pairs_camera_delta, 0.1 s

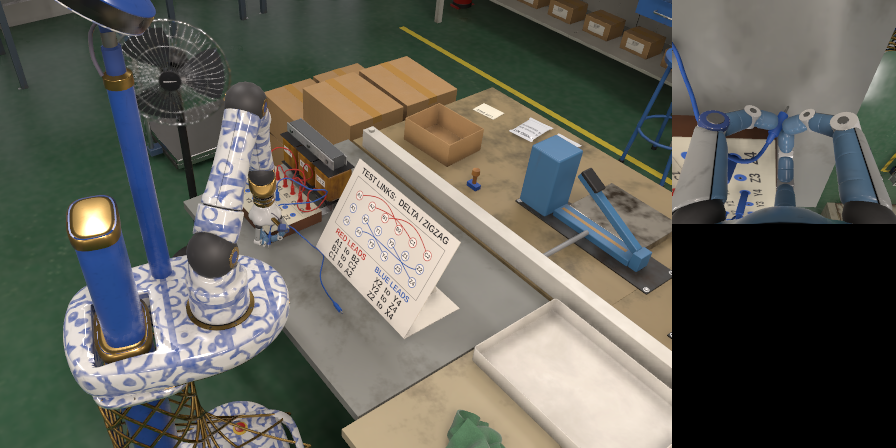R -200 50 1960, 0 75 66, -99 7 -8, 6, tips 0 -16 133, 7 3 129, -7 7 130. Base. Camera 1359, 1 -76 -65

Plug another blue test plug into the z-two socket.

position x=+0 y=+0 z=+7 rotation rx=+0.1 ry=-6.8 rz=-5.9 grip=-6 thumb thumb_x=+0 thumb_y=+5 thumb_z=-3 index index_x=+0 index_y=+1 index_z=+0 middle middle_x=+0 middle_y=-3 middle_z=+0
